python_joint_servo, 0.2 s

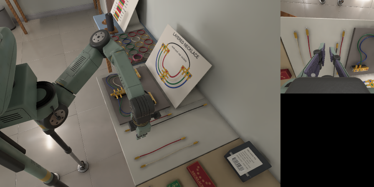R joints -37 110 83 126 69 91 -91, 555 -153 886, 0 12 -99, -5 99 12, 14. Torso joints 609. Base. Camera 441 -496 1593, 21 61 -77, 94 -35 -2
arm.servo_j([-0.651, 1.923, 1.444, 2.196, 1.210, 1.584, -1.596])
arm.gripper.move(0.014)
torso.move(0.609)
base.move(0.000, 0.000, 0.000)

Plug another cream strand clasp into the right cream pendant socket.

arm.servo_j([-0.498, 1.880, 1.449, 2.162, 1.239, 1.548, -1.726])
torso.move(0.608)
